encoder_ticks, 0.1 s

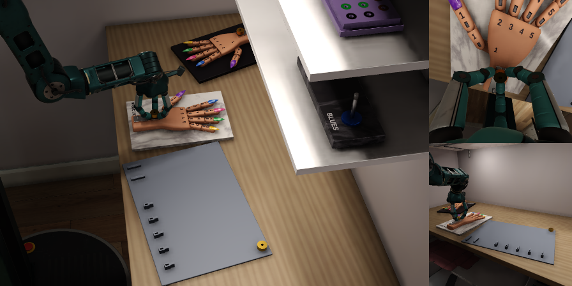R joints -19 6 79 37 -68 110, 400 177 67, 0 0 -100, -17 -98 0, 23, tips 0 -21 152, 17 10 153, -17 10 153. Torso joints 836. Base. Camera 336 -1238 1389, 12 69 -72, 99 -16 0
1830,2114,2949,2475,1276,3301,23,0,-21,152,17,10,153,-17,10,153,836,0,0,2048

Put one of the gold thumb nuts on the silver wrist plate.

1846,2180,2862,2507,1093,3035,27,0,-23,152,19,11,153,-18,11,153,836,0,0,2048
